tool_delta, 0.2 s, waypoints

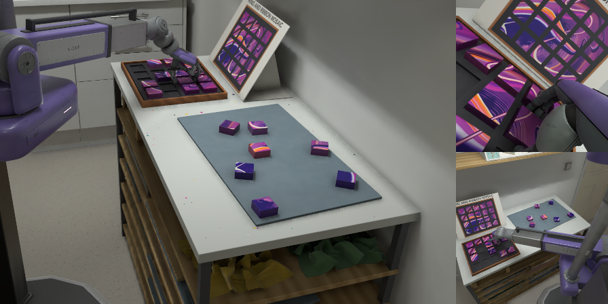R -111 789 1872, 0 100 1, 94 -1 34, 53, tips 14 10 122, 24 78 123, 6 78 123, -8 29 65, -17 31 57. Base. Camera 827, 3 50 87, 100 -5 0

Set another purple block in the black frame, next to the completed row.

R500500487500500500507t501501499i500506499m500508500r499501505l499500509 B500500500
